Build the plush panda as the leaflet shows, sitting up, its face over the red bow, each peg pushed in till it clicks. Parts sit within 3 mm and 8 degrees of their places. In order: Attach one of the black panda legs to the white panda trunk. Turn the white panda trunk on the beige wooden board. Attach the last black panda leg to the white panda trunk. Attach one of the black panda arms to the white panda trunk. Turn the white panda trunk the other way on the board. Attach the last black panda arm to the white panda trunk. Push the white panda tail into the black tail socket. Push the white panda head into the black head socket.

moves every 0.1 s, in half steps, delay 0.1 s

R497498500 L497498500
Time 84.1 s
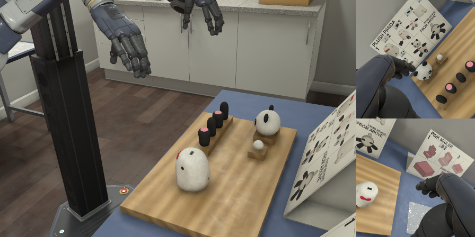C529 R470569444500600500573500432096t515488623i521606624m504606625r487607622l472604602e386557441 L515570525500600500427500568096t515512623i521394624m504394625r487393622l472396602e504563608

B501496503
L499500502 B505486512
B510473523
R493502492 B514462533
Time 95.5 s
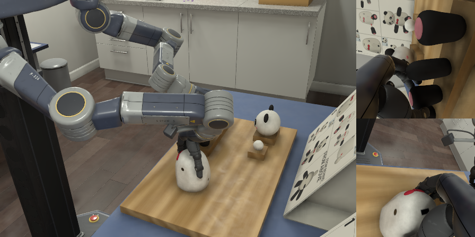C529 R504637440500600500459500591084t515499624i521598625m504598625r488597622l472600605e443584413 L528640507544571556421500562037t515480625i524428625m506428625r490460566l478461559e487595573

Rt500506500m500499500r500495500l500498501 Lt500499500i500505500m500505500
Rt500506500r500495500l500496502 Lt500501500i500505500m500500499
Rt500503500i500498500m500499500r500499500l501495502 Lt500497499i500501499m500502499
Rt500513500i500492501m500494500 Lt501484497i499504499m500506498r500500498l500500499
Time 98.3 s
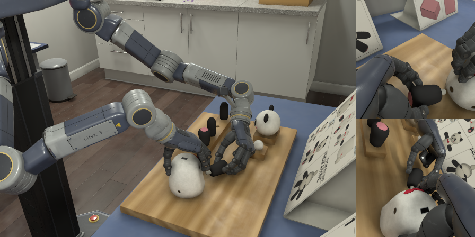C529 R500637435497600501591502540077t516505625i521597625m504597625r488591622l472592608e408607397 L527648450440571464449500586031t515477624i523432625m505430625r490458556l478458551e486607540

hold
Rt498529497
hold
L500500500
hold
R497510497
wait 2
L494494495503502497500
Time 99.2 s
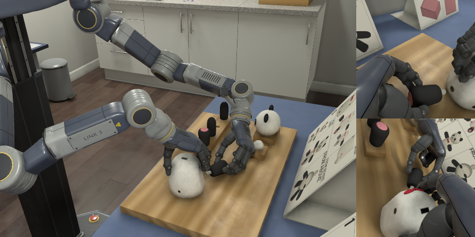C529 R500637435497600501591502540077t516505625i521598625m504597625r488591622l472592608e408607397 L527648450440571464449500586031t515477624i523432625m505430625r490458556l478458551e487607540

L486490489505504494500
L483492489
L486500492501500498500t501472491m500515494r500499499
L488504493
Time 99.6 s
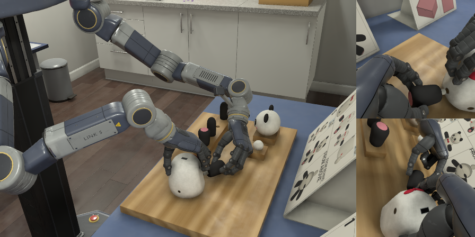C529 R500637435497600501591502540077t516505625i521598625m504597625r488591622l472592608e408607397 L525647448441574467451500587031t515477624i523432625m505430625r490458556l478458551e487607541

L486504492
L486502492
Rt497529496m501487500 L486500492
L483500492
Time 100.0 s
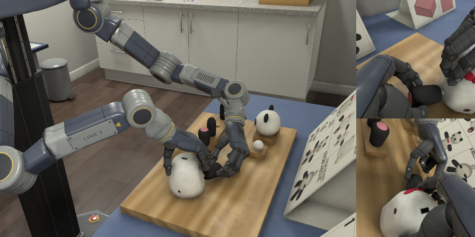C529 R500637435497600501591502540077t516505625i521597625m504597625r488591622l472592608e408607397 L522648446441574467450500587031t514477624i523432625m506430625r490457556l478458551e485608541

L482500491
L482500491e499502504
L480500489
L480502489
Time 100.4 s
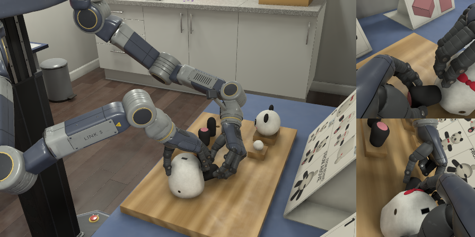C529 R500637436497600501591502540077t515504624i521597625m504597625r488591622l472592608e408608397 L520648445442574466450500586031t513477624i523432625m506431625r490457556l478458551e485609542

L480502489t505472492
Rt500532497i499486502m501489500
hold
L493500497
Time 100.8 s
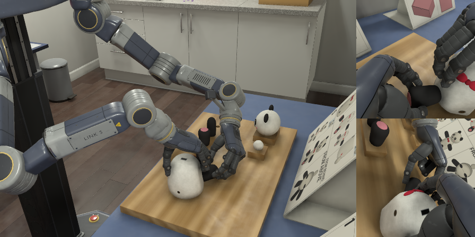C529 R500637435497600501592502540077t514503624i521596626m504596625r488591622l472592608e408608397 L519648445442574466449500586031t513478624i523433625m505431625r490457556l478458551e485609542

L499500502
L503498503
L506498502
L506498502
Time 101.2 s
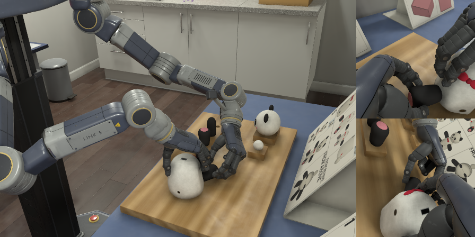C529 R499637435497600501592502540077t514504624i521597626m504596625r488591622l472592608e408608397 L520648445441574467451499587031t516478624i523433625m506431625r490457556l478458551e485609541

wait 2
Rt501531497i499484501 Lt500485497i499506499m500507498
Lt499500500i500501500m500501500
Lt500501500i500499500m500499500
L505494504500500497500t500502500i500497500m500497500
L516478513503502493500t500503500i500496500m500496500
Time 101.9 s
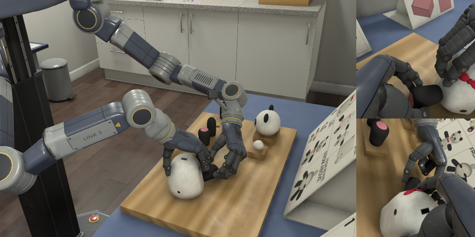C529 R500637435497600501592502540077t515504624i522596626m504596625r488591622l472592608e408607397 L520648445441574467451500587036t516481625i524431625m506429625r490457556l478458551e485609541

L522458520505502484500t500507500i500492500m500492500r500501502l500501502
L509442533511506468500t500507500i500491500m500492500r500503503l500501504
R497508500500500500500 L491434547518510453500i500493500r500501505l500501503e509482566
R499500502502508501500 L470434553521510442500t499501500r500501503l501501505
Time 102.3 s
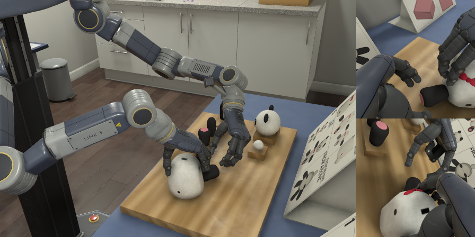C529 R500637435497600501592502540077t515504624i522596626m504596625r488591622l472592608e408607397 L524637453460588476455504589052t516488625i524421625m506420625r490459559l478460554e488605550

R499492502500520503500 L457444553523510439500r500500502
R502492501502536504500t503531497i498485501 L450454550524512438500i500499500r500500502l501501503
R502494504502544504500 L448464548523514436500r500500502l500500502
R500496503502540504500 L451480545524514435500r500500502
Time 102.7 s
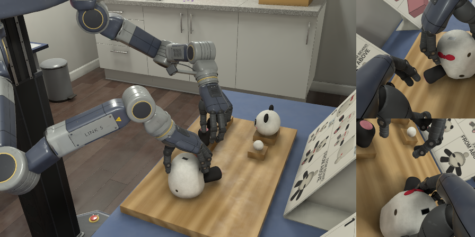C529 R500637435494600503598505517077t515505624i521597626m504597625r488591622l472592608e410609398 L516627465505600493465508593053t515487625i524419625m506420625r490459562l479461559e486603564

R500498503503530503500 L452494544525512433500r500500502l500500501
R500506500502516501500e502500504 L454506538525512433500r500500502e486502527
R497514500 L458516536525512433500r500500502e484506523
R498512499 L465526534525512433500e478514521
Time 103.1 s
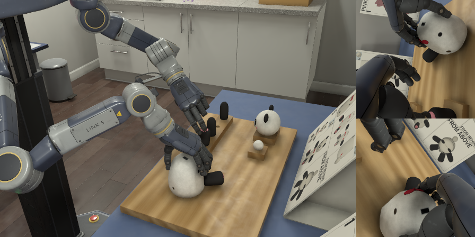C529 R500637436494600506600506503077t517505625i521597625m504597625r488591622l472592608e410609399 L508628474553584508477505597053t515487625i524419625m506420625r490459565l478461559e482604571

R497510497 L475532531522512438500e477514522
L498536522515508458500
L520540513508504481500
Rt499530497 L531536507r500501501
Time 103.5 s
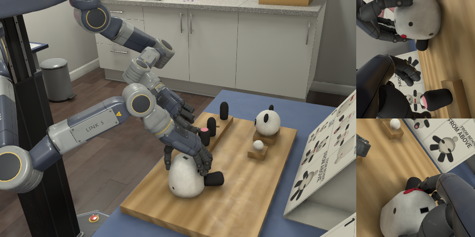C529 R500637436494600506600506503077t517505625i521597625m504597625r488591622l472592608e410609399 L508634480578562512484500599053t515487625i524419625m506420625r490459565l478461559e478606576

L529528505
L525520504
L520516503
hold
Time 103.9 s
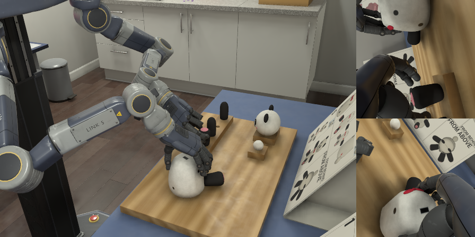C529 R500637436494600506600506503077t517505625i521597625m504597625r488591622l472592608e410609399 L514640481578562512485500599053t515487625i524419625m506420625r490460566l478461559e477605578

L503502500
hold
Rt498530497
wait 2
L497498497
hold
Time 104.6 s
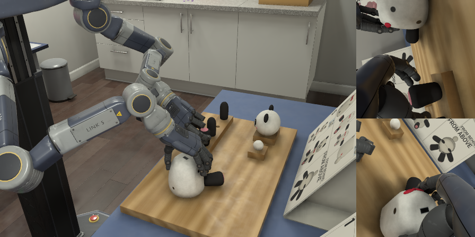C529 R500637436494600506600506503077t516505624i521597625m504597625r488591622l472592608e410609399 L515640481578562512484500599053t515487625i524419625m506420625r490460566l478461559e477605578

L497498497
hold
hold
Rt497530497i499483502
Lt500495500i500505500m500505500
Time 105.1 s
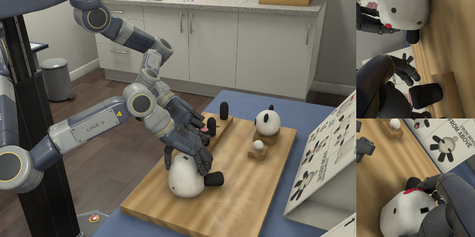C529 R500637436494600506600506503077t516505624i521597625m504597625r488591622l472592608e410609399 L514640481578562512485500599053t515487625i524419625m506420625r490460566l478461559e477605578

hold
Lt500495500i500505500m500505500
Lt500495500i500505500m500505500
Lt500495500i500505500m500505500
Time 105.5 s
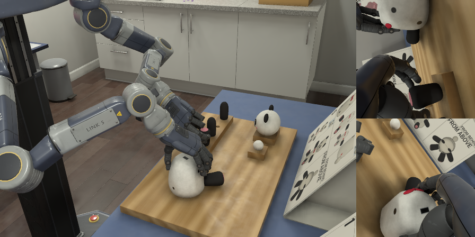C529 R500637436494600506600506503077t516505624i522597626m504597625r488591622l472592608e410609399 L515640481578562512485500599044t515483625i524424625m506425625r490460566l478461559e477605578

Lt500495499i500505500m501505500
Lt500495499i500505500m501505500
Lt500500499i500505500m501500500
Li501500500m500501500
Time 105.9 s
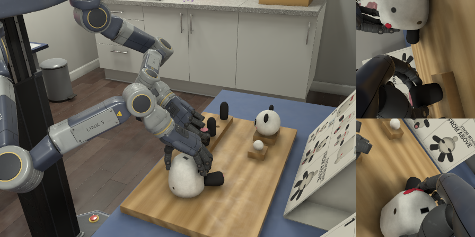C529 R500637436494600506600506503077t516505624i522597626m504597625r488591622l472592608e410609399 L515640481578562512485500599033t515478624i524431625m507430626r490460566l478461559e477605578

Lt501489498i500504499m499505498r500499498l500500499
Lt502478495i499508498m499510497r500500497l501500497
Lt502471492i498513496m499514495r500500497
L498488499t502473492r500500497l501499497
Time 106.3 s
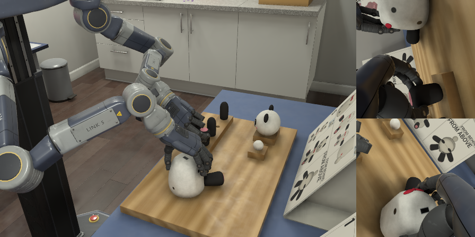C529 R500637436494600506600506503077t516505624i522597626m504597625r488591622l472592608e410609399 L515640481578562512485500599031t515477624i524431625m506430625r490460565l479461558e477605578

L498464499t502473492i498515496m500515495r500500497
L498456496491492511500i498514496r500500497l500500498
L499466489473478530500r500500497l500500498
L497482485459468544500
